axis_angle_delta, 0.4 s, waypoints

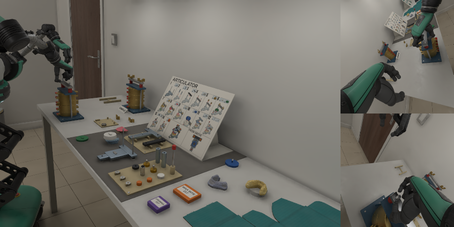R 403 113 181, 3 -1 -100, 59 81 1, 21, tips 16 21 106, 17 71 107, 6 44 73, -10 40 64, -22 40 58. L 369 350 263, 0 -1 -100, -86 51 0, 36, tips 15 -21 124, 24 -72 125, 7 -73 125, -10 -40 66, -21 -39 59. Base. Camera 650 -1449 513, 22 93 -31, 98 -21 6

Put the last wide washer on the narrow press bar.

right position: -0.1 -0.1 1.9; rotation: -0.77 0.63 0.00 0.5; gripper: 1.9; thumb: 0.0 0.1 0.0; index: 0.0 0.0 0.0; middle: 0.0 0.0 0.1; ring: 0.0 0.0 0.1; little: 0.0 0.0 0.1
left position: 0.0 0.0 0.0; gripper: 3.6; thumb: 0.0 0.0 0.0; index: 0.0 0.0 0.0; middle: 0.0 0.0 0.0; ring: 0.0 0.0 -0.1; little: 0.0 0.0 0.0
base: 0.0 0.0 0.0
